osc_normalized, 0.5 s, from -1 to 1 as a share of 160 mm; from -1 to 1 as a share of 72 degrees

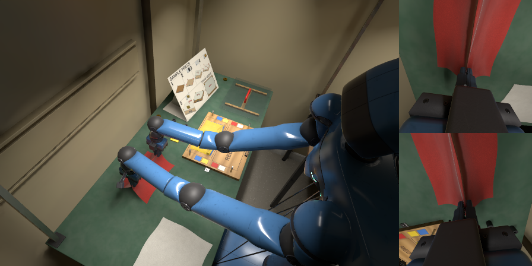R 706 -108 46, 0 0 -100, 100 -7 0, 8. L 719 91 46, 0 0 -100, -100 7 0, 4. Base. Camera 306 514 1069, 19 -63 -75, -92 -39 9

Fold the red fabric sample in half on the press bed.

[-0.003, 0.001, 0.278, 0.000, 0.000, 0.000, 0.88, -0.002, -0.001, 0.285, 0.000, 0.000, 0.000, 0.88, 0.000, 0.000, 0.000]
